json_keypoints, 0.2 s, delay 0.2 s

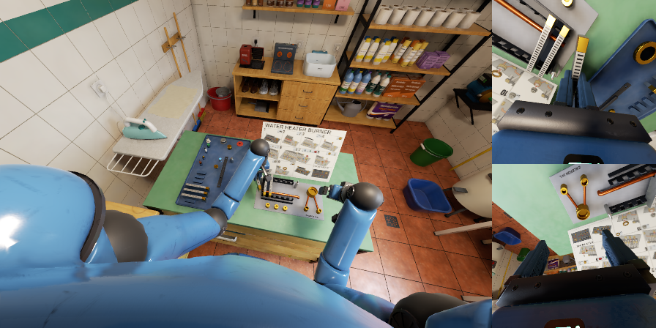R 442 -266 1106, 43 -6 -90, 14 99 0, 94. L 513 58 1006, 0 0 -100, -44 90 0, 11. Base. Camera 100 16 1718, 55 13 -82, 23 -97 0
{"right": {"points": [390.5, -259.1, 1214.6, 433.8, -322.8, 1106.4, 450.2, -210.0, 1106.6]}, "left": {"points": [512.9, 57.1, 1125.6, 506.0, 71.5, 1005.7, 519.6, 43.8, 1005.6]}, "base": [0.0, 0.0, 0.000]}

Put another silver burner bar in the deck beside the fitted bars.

{"right": {"points": [390.3, -259.3, 1214.6, 433.6, -322.8, 1106.3, 449.9, -210.0, 1106.7]}, "left": {"points": [528.1, -40.9, 1106.7, 527.2, -30.4, 986.8, 528.9, -50.4, 986.7]}}
